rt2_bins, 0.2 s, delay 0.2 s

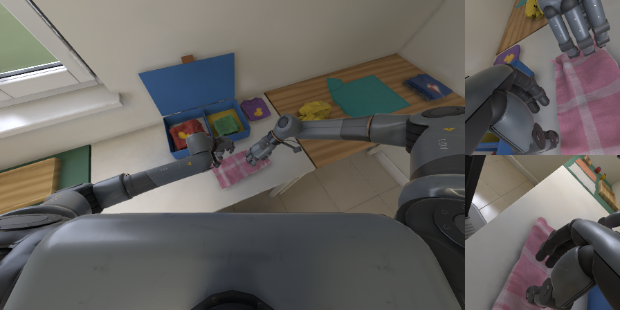R 418 -121 88, 3 1 -100, -43 90 0, 38, tips 17 19 123, 26 73 124, 6 74 124, -15 74 121. L 453 34 91, 0 1 -100, -71 71 0, 37, tips 17 -20 123, 26 -74 125, 6 -74 125, -15 -74 121. Base. Head 0 63. Camera 113 0 745, 45 0 -89, 0 -100 0

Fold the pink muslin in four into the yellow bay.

0 121 140 119 132 130 133 154 128 128 128 128 128 128 128 128 128 128 128 128 134 113 117 125 125 112 155 128 128 128 128 128 128 128 128 128 128 128 128 128 128 128 128 128
